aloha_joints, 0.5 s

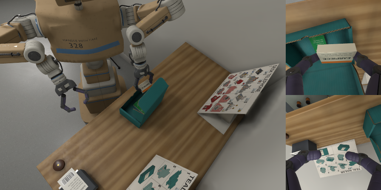R joints 116 27 -96 126 -66 -26 87, 462 -82 1005, 65 36 -67, -28 93 22, 44, tips 0 -31 130, 0 30 131. L joints 139 28 -122 124 -70 13 114, 391 261 967, 27 14 -95, -42 91 2, 64, tips 0 47 146, 0 -34 147. Torso joints 427. Base. Camera 828 66 1755, -43 19 -88, 26 96 8
[2.424, 0.481, -2.131, 2.169, -1.215, 0.234, 1.991, 0.51, 0.000, 0.047, 0.146, 0.000, -0.034, 0.147, 2.019, 0.475, -1.672, 2.196, -1.143, -0.455, 1.510, 0.35, 0.000, -0.031, 0.130, 0.000, 0.030, 0.131, 0.427, 0.000, 0.000, 0.000]

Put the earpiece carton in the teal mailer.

[2.163, 0.159, -2.218, 1.986, -1.262, -0.137, 2.309, 0.39, 0.000, 0.036, 0.145, 0.000, -0.017, 0.143, 2.019, 0.476, -1.671, 2.199, -1.144, -0.455, 1.511, 0.35, 0.000, -0.031, 0.130, 0.000, 0.030, 0.131, 0.427, 0.000, 0.000, 0.000]
